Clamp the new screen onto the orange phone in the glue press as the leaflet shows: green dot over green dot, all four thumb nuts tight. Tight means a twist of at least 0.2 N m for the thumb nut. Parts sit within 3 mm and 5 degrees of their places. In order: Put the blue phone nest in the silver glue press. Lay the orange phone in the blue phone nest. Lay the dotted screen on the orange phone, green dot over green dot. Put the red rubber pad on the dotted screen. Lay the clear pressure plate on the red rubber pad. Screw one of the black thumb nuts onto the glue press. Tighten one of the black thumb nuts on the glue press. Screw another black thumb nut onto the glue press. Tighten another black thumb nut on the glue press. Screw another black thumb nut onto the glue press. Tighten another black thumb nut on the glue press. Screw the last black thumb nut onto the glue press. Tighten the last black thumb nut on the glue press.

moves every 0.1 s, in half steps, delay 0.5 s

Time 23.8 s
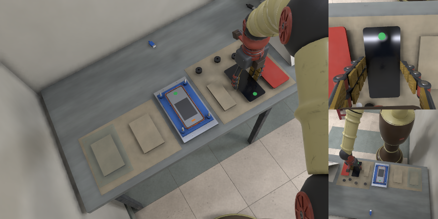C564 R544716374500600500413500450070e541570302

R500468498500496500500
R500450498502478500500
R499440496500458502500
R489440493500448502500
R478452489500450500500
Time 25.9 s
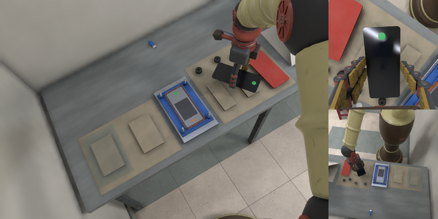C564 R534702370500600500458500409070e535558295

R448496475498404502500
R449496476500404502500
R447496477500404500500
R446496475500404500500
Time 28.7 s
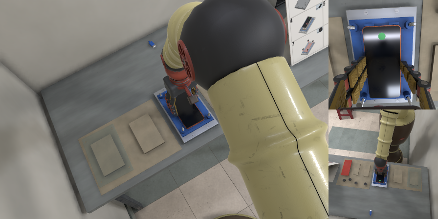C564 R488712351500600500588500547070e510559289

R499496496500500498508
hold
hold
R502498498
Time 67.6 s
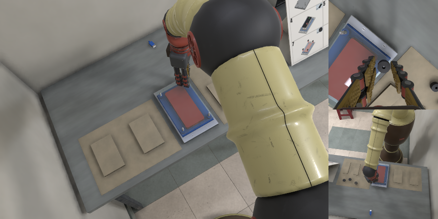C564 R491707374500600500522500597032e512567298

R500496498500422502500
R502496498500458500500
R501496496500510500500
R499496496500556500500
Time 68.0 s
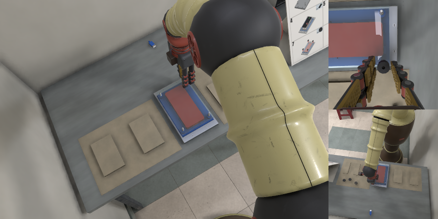C564 R491707374500600500442500582032e512567298

R501496496500588500500
R501496496500604498500
R503496496500610498500
R503496496500612500490
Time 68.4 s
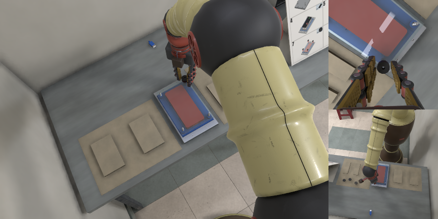C564 R491707374500600500407500537030e512568298

R503496496500612500500
R503494496500610498500
R501494494500610498500
R501496494500612500500
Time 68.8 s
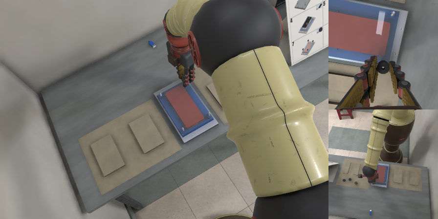C564 R490707374500600500442500581024e512567298

R501496494500612500500
R501496494500612500500
R501496494498612500500
R501494494498610500500
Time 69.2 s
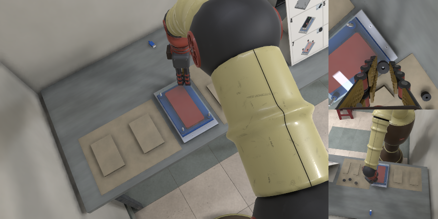C564 R490707375500600501521500598024e512567298

R501494494498610500500
R499496494500612500500
R499496494500612500500
R499496494498612500500
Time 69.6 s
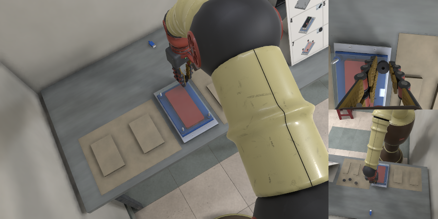C564 R490707375500600501587500550023e512567298

R499496494498612500500
R499494494500610500500
R499494494500610500500
R499496496498612500500
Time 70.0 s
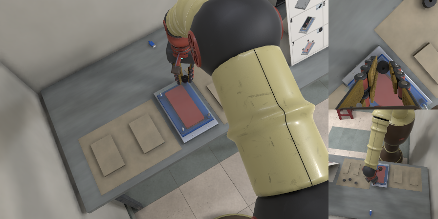C564 R491707375500600501595500470023e512567298

R499496496500612500500
R499496496500612498500
R499496496498610500500
R499494496500606500500
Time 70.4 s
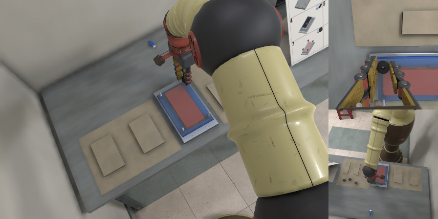C564 R491707374500600501542501409023e512567298

R500494498500580500500
R500494498500550500515
R500494498500526500508
R500494498500512500500
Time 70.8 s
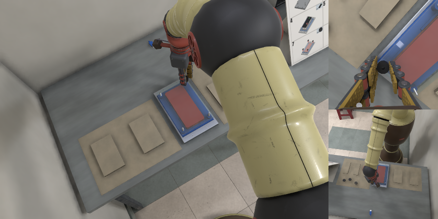C564 R491707374500600500461500408023e512568298

hold
hold
R499496496500500500500
hold
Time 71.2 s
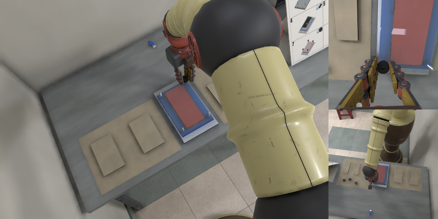C564 R490707374500600500416500446023e512567298

hold
R502496498
hold
hold
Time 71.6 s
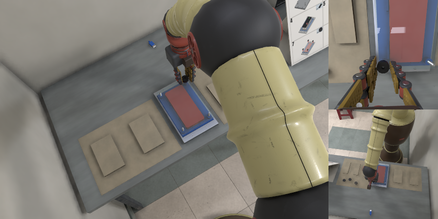C564 R490707374500600500413500451030e512567298

R500496498500468500500
R500496498500432500500
R499496496500408500500
R501494496500394502500
R501494496500388502500
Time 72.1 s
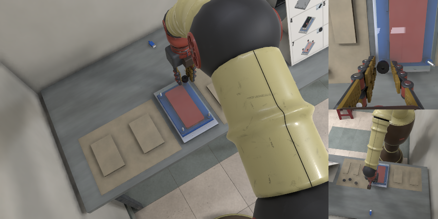C564 R490707374500600500413500451031e512568298

R502496498500388500500
R499498496500390500500
R499496496500390500500
R501496496500388500500
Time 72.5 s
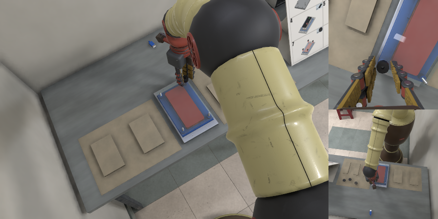C564 R490707374500600500449500414031e512568298

R502496498500388502500
R502496498500388502500
R502496498500388500500
R501496496500388500500
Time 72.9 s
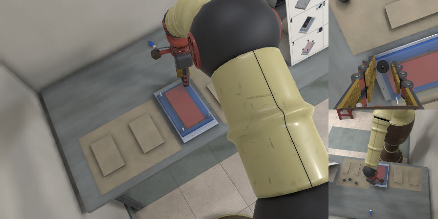C564 R490707374500600500530500405031e512568298

R501496496500388500500
R502496498500390500500
R502496498500390500500
R500496498500388502500
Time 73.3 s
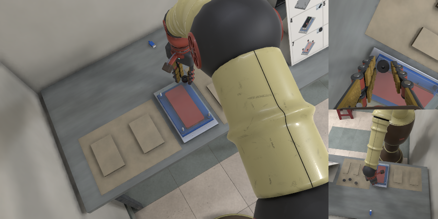C564 R490707374500600500591500458031e512568298

R500496498500388502500
R502496498500388500500
R502496498500388500500
R500496498500388500500
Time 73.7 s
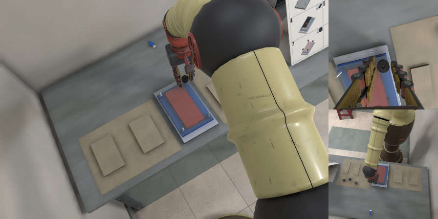C564 R491707374500600500592500539031e512568298

R500496498500388502500
R499496496500390502500
R501496496502390500500
R502496498502388500500
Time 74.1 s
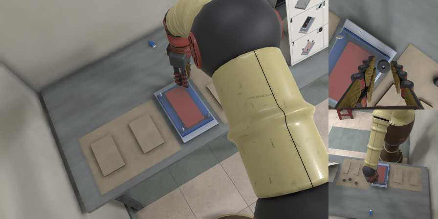C564 R491707374500600500532500595031e512568298

R500496498500394502485
R500496498500420502500
R502496498500456500500
R501496496500510500500
